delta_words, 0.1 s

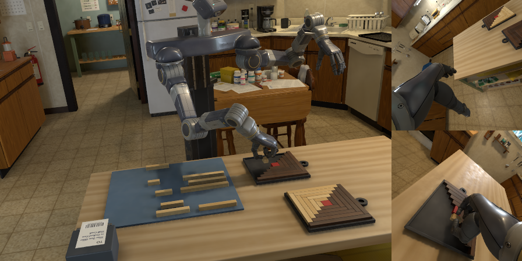R 217 651 1237, -1 100 6, 99 0 14, 4, tips 18 33 106, 18 60 108, 6 44 66, -10 41 59, -22 40 54. L 567 412 1611, 0 100 0, -42 0 91, 96, tips 15 12 123, 21 -106 124, 4 -106 125, -13 -107 122, -28 -104 102. Base. Camera 696, -3 38 92, 100 8 0

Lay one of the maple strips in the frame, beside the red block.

R right 3 down 3 tipaway 1 close 3t500502499i500497499m500500500r500500500l500500500 L right 0 tipaway 0 B500500500
